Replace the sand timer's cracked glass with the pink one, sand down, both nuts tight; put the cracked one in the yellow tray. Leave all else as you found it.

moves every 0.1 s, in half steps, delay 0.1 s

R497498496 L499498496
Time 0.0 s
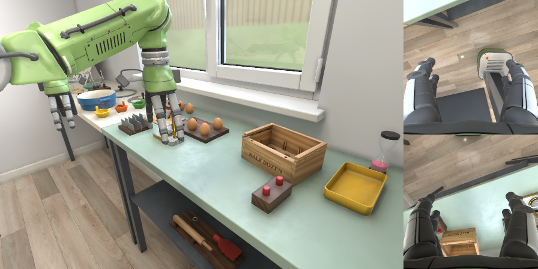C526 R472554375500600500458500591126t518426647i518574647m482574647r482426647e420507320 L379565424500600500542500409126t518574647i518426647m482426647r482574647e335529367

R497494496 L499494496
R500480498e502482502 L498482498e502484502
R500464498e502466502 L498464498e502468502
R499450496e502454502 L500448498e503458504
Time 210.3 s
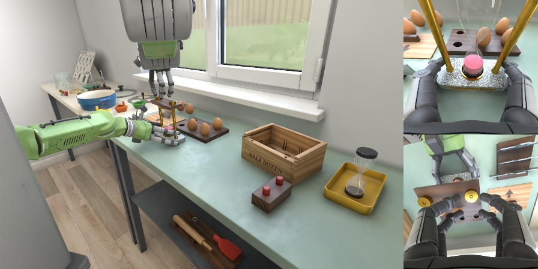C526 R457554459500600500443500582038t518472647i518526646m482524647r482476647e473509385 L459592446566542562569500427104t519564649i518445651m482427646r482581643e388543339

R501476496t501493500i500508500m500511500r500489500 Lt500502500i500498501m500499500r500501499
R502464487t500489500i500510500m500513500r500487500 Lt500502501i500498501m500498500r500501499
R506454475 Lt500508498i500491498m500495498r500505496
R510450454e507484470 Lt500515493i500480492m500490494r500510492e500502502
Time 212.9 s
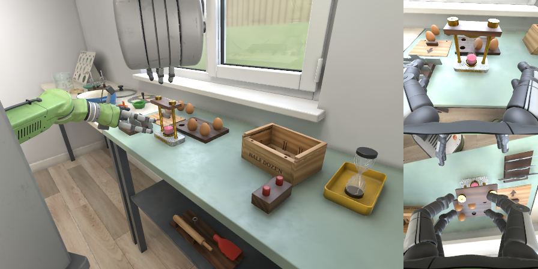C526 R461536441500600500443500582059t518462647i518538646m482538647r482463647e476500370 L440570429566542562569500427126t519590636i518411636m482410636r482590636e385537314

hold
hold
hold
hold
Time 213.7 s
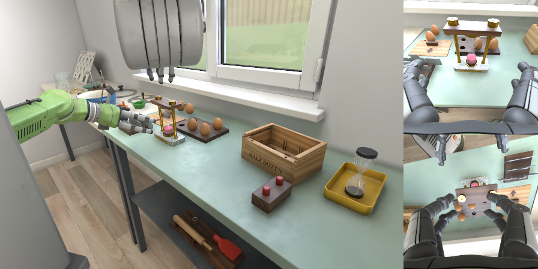C526 R461536441500600500443500582059t518462647i518538646m482538647r482463647e476500370 L440570429566542562569500427126t519590636i518411636m482410636r482590636e385537314

done
